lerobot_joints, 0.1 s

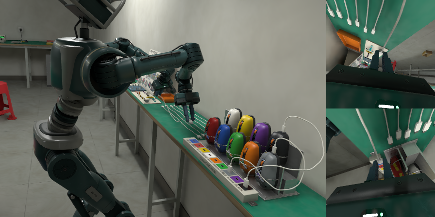R joints 105 15 -122 87 99 -97 -8, 465 -172 891, -9 -56 -83, 96 -27 7, 15. L joints 99 26 -117 84 72 -97 -31, 545 270 895, 13 63 -76, -99 1 -16, 11. Torso joints 346. Base. Camera -306 -1189 1307, 50 82 -28, 86 -50 7
{"right_j1.pos": 105.3, "right_j2.pos": 14.6, "right_j3.pos": -122.3, "right_j4.pos": 86.8, "right_j5.pos": 98.7, "right_j6.pos": -96.6, "right_j7.pos": -7.6, "right_grip.pos": 13, "left_j1.pos": 99.5, "left_j2.pos": 26.4, "left_j3.pos": -117.0, "left_j4.pos": 83.7, "left_j5.pos": 72.4, "left_j6.pos": -97.0, "left_j7.pos": -30.6, "left_grip.pos": 10, "t1.pos": 345.8, "forward.pos": 0.0, "left.pos": 0.0, "turn_left.pos": 0.0}

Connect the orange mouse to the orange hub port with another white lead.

{"right_j1.pos": 110.3, "right_j2.pos": 22.3, "right_j3.pos": -119.4, "right_j4.pos": 95.9, "right_j5.pos": 100.0, "right_j6.pos": -93.2, "right_j7.pos": -1.7, "right_grip.pos": 0, "left_j1.pos": 102.5, "left_j2.pos": 27.2, "left_j3.pos": -113.0, "left_j4.pos": 88.6, "left_j5.pos": 75.9, "left_j6.pos": -100.5, "left_j7.pos": -19.9, "left_grip.pos": 0, "t1.pos": 345.5, "forward.pos": 0.0, "left.pos": -0.1, "turn_left.pos": 0.0}
